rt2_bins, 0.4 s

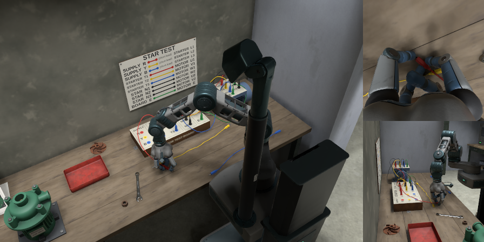R 443 265 779, -7 -2 -100, 93 37 -7, 0, tips 0 -39 158, 18 0 158, 0 -24 98, -7 0 152. Base. Camera -532 624 2006, 67 -32 -67, -49 -87 -7

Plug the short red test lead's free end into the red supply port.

0 128 127 152 128 128 128 255 128 128 128 126 128 127 128 128 128 128 128 128 128 128 128
